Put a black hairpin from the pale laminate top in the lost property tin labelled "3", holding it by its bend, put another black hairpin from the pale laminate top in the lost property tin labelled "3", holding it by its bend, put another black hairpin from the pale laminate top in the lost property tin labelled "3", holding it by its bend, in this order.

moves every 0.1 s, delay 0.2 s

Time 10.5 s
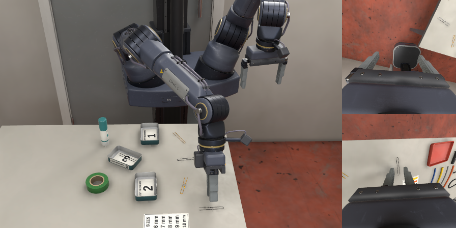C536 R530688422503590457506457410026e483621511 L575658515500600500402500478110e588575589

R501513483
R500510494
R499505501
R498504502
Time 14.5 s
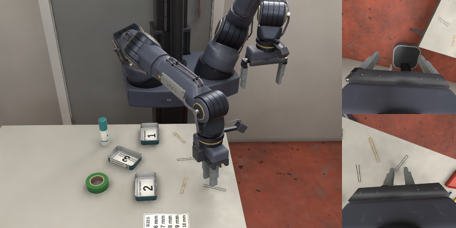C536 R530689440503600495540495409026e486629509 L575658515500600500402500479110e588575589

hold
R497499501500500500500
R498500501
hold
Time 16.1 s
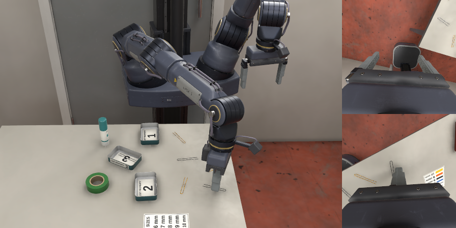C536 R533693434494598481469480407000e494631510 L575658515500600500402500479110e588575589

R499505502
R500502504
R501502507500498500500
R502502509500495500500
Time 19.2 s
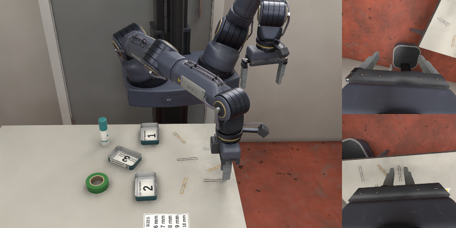C536 R541689446502600500503500400026e495632511 L575658515500600500402500478110e588575589

R499507502500500500491
R499514502
R498514501
R499510501
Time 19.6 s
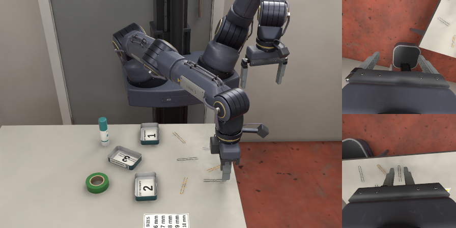C536 R541691446502600500503500400026e495632510 L575658515500600500402500479110e588575589

R499506501
R499504501
R499502501
R499502502500500501483
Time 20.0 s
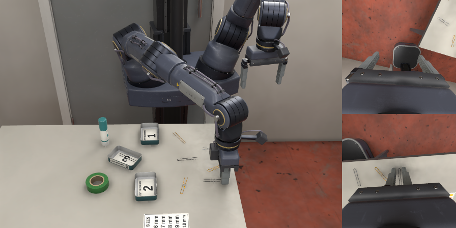C536 R540695446502600500503500400017e494633510 L575658515500600500402500479110e588575589

hold
hold
hold
hold
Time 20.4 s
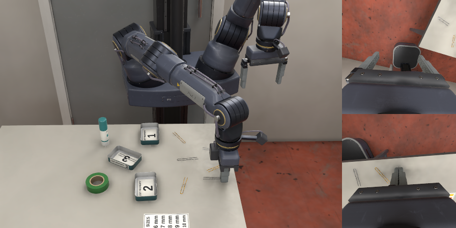C536 R540695446501600500503500400001e495633510 L575658515500600500402500479110e588575589

hold
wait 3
R499490501
R497479502500501500500
R484474505500503500500
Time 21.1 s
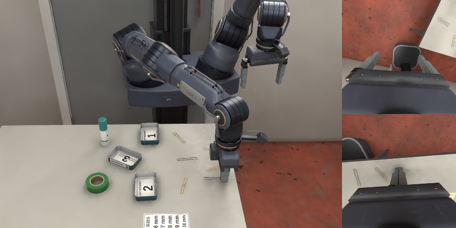C536 R540694446501600500503500400001e495633510 L575658515500600500402500479110e588575589

R468479509501507500500
R454484511501510499500
R446487514502512499500
R440490516502513499500
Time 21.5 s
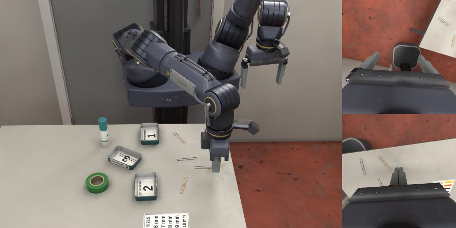C536 R529685449501600501494501400001e481620511 L575658515500600500402500479110e588575589

R438492516502514500500
R436494516502514500500e450478515
R436497516503514500500
R439501515503514500500
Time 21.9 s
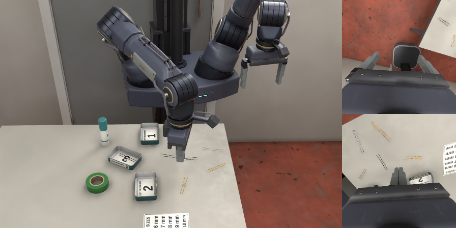C536 R503682455502600503473503404001e458606517 L575658515500600500402500478110e588575589

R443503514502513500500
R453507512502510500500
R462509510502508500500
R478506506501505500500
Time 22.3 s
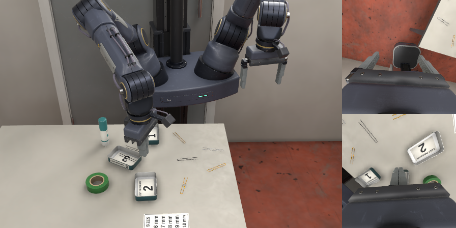C536 R479683461503600505456506410001e443601525 L575658515500600500402500479110e588575589

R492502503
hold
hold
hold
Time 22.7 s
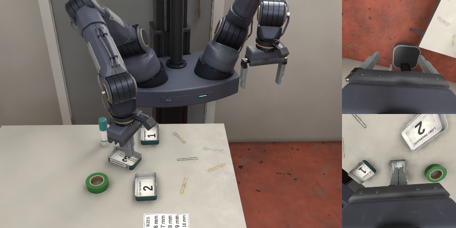C536 R473685462504600506452507412001e440600526 L575658515500600500402500479110e588575589

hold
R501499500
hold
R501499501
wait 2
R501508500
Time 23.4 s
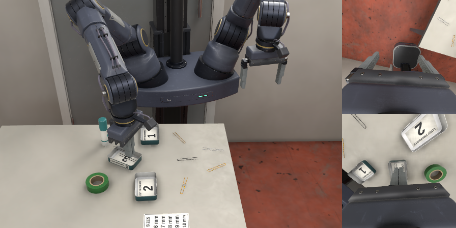C536 R473685462504600506452507412001e440600526 L575658515500600500402500479110e588575589

R501516500500499500500
R500518501
R499514501
R500509501
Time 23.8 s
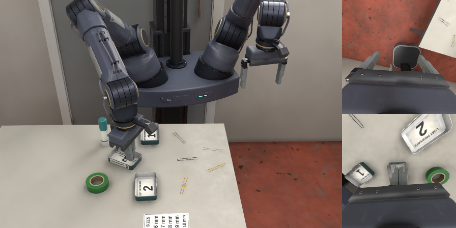C536 R474691462504600506453507412001e441602524 L575658515500600500402500478110e588575589

R500505501500500501511
R500502501
hold
hold
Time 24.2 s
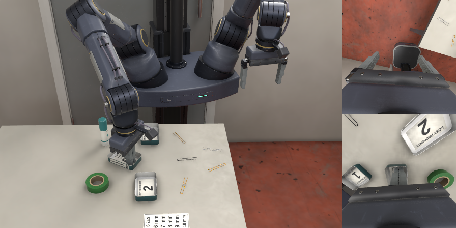C536 R473694462503600506453507412001e441603523 L575658515500600500402500479110e588575589

hold
hold
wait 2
R500488501
R504476502500498500500
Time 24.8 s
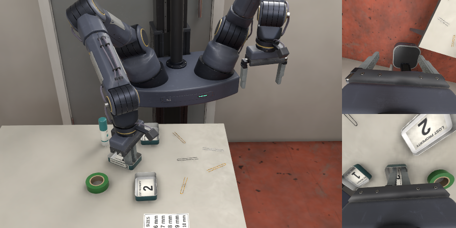C536 R473694462503600506453507412012e441603523 L575658515500600500402500479110e588575589

R521471504499490500500
R541475507497480501514
R556486509496472501500
R563497510497469501500e525506488
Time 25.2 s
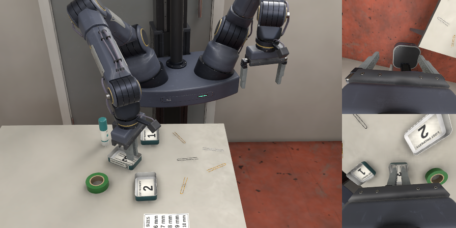C536 R479685463502600505462506408012e444599525 L574658515500600500402500478110e588575589

R560511510497470501500
R551520509497475501500
R530515506498485500500
R509504502
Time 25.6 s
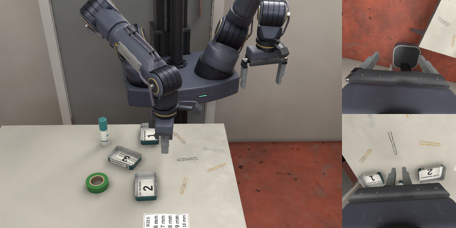C536 R504686466499600501505501400026e456603520 L575658515500600500402500479110e588575589

L499499501
hold
hold
hold
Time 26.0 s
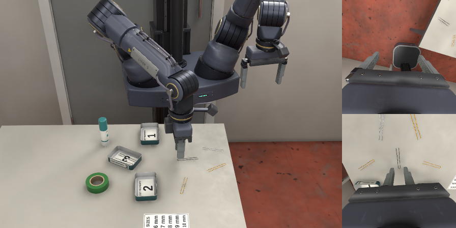C536 R509688467499600500513500401026e457604519 L575658515500600500402500479110e588575589

hold
hold
R499500501
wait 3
R500506500500500500491
R500513500
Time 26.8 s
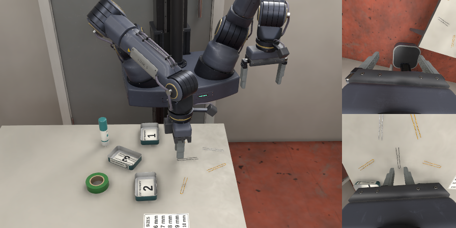C536 R509689467499600500513500401026e456604519 L575658515500600500402500479110e588575589

R499515501
R499510501
R500506501
R500504501
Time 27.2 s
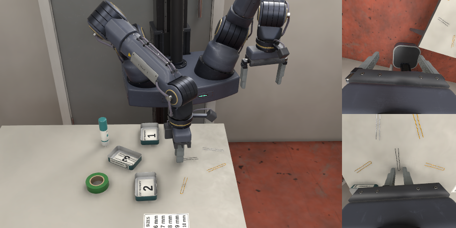C536 R509694467499600500512500401017e457606517 L575658515500600500402500479110e588575589

R500502501
hold
R500501501500499500483
hold
hold
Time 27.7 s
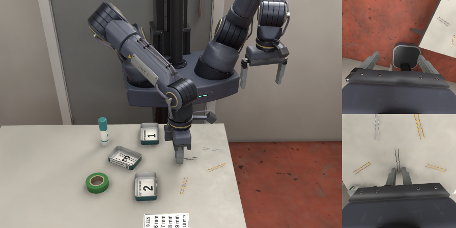C536 R509695467499600500513500401017e457606517 L575658515500600500402500479110e588575589

hold
hold
hold
hold
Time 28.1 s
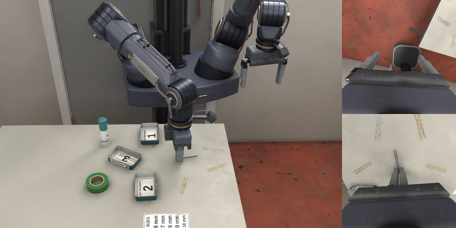C536 R509694467499600500513500401001e457606517 L575658515500600500402500479110e588575589

hold
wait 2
R499490501
R496478501500501500500
R482472502499507500500
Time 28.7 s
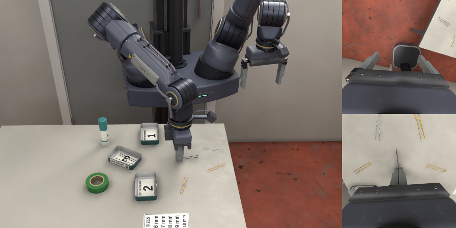C536 R509693467499600500513500401001e457606518 L575658515500600500402500478110e588575588

R464475503498514500500
R448482504498520500500
R439487504498524501500
R437493504497525501500
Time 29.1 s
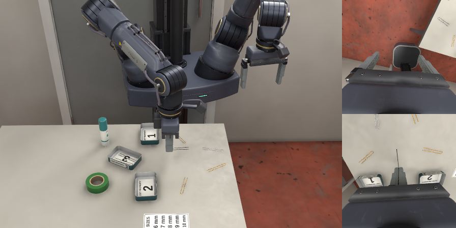C536 R495683468499600498495498400001e449597526 L575658515500600500402500479110e588575589

R437498504497525500500
R443506504498522500500e477494518
R454511503498518500500e482499511
R474508502499510500500
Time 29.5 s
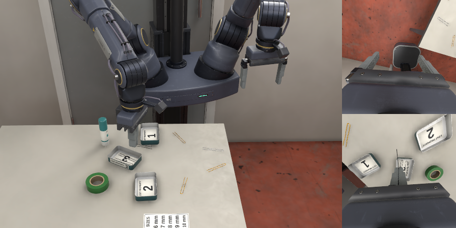C536 R469683469497600495461494408001e438592536 L575658515500600500402500478110e588575589

R491502501
hold
hold
hold
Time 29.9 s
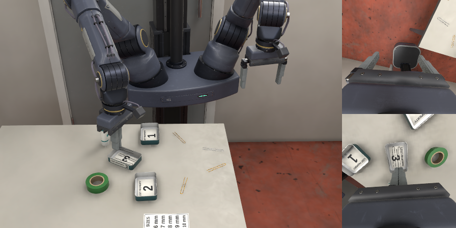C536 R463685470497600494453493412001e435592537 L575658515500600500402500479110e588575589

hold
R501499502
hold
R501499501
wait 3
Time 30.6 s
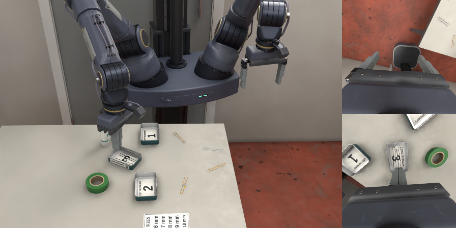C536 R463685470497600494453493412001e436592537 L575658515500600500402500479110e588575589

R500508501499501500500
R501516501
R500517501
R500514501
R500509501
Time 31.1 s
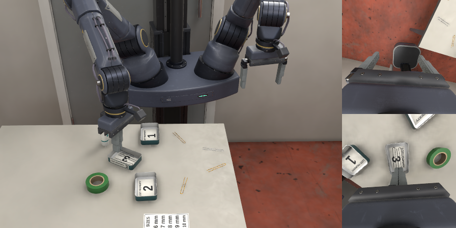C536 R463690470497600494452493413001e436593535 L575658515500600500402500478110e588575589

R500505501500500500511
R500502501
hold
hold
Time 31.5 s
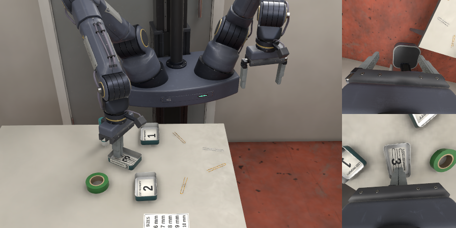C536 R463693470497600494452493413002e436594534 L575658515500600500402500479110e588575589

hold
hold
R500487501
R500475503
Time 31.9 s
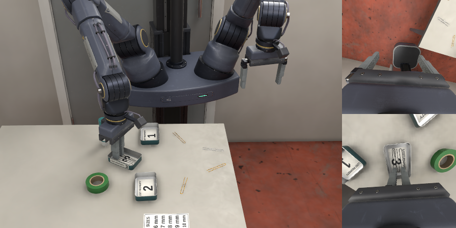C536 R463694470497600494452493413012e436594534 L575658515500600500402500479110e588575589

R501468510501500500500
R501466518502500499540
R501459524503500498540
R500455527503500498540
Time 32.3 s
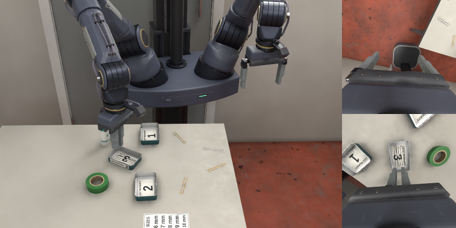C536 R463681473497600495452494413012e435589541 L575658515500600500402500479110e588575589

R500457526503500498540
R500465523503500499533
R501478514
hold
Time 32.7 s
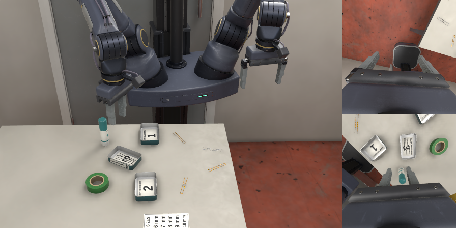C536 R463664484500600499452499412052e435582554 L575658515500600500402500478110e588575588

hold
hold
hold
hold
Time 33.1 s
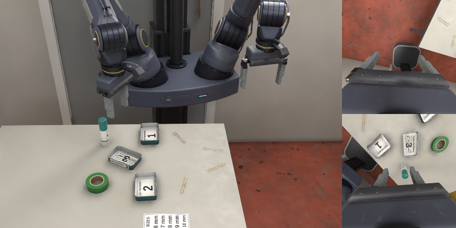C536 R464662485500600500452499412060e435581555 L575658515500600500402500478110e588575588

hold
hold
hold
hold
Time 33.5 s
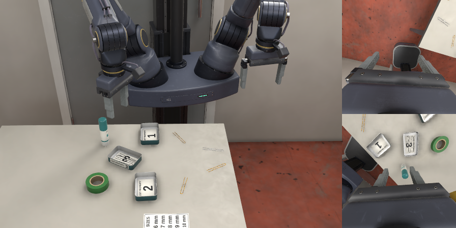C536 R463662485500600500452499412060e435581555 L575658515500600500402500479110e588575588

hold
hold
hold
hold
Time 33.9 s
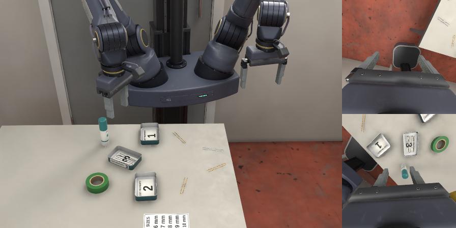C536 R463662485500600500452499412060e435581555 L575658515500600500402500479110e588575588

done
